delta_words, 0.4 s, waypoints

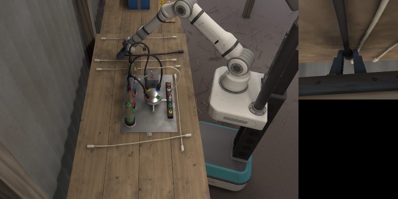R -190 1179 1336, -69 72 -8, 14 2 -99, 18. Base. Camera 2057, 0 77 63, 100 0 0

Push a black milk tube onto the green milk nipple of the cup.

R right 9 up 160 near 34 tipaway 22 tipleft 2 close 18 B500500500
